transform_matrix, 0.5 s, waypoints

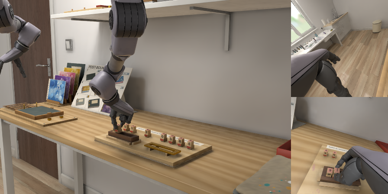R 242 -262 77, 29 9 -95, 25 -97 -1, 4, tips 15 32 125, 21 58 126, 5 44 68, -12 41 60, -27 39 55. L 578 177 257, 16 -2 -99, -1 -100 2, 96, tips 15 12 123, 26 -105 124, 5 -106 125, -16 -106 122, -40 -102 103. Camera -960 -29 406, 95 -27 -17, -27 -96 0
right matrix: 0.924 0.254 0.285 0.242 0.239 -0.967 0.087 -0.262 0.298 -0.012 -0.955 0.077; gripper: 0.004; thumb: 0.015 0.032 0.125; index: 0.021 0.058 0.126; middle: 0.005 0.044 0.068; ring: -0.012 0.041 0.060; little: -0.027 0.039 0.055
left matrix: 0.987 -0.006 0.160 0.578 -0.003 -1.000 -0.020 0.177 0.160 0.019 -0.987 0.257; gripper: 0.096; thumb: 0.015 0.012 0.123; index: 0.026 -0.105 0.124; middle: 0.005 -0.106 0.125; ring: -0.016 -0.106 0.122; little: -0.040 -0.102 0.103

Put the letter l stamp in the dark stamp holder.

right matrix: 0.924 0.254 0.286 0.244 0.239 -0.967 0.088 -0.265 0.299 -0.013 -0.954 0.069; gripper: 0.000; thumb: 0.016 0.038 0.123; index: 0.021 0.051 0.124; middle: 0.005 0.044 0.069; ring: -0.011 0.041 0.061
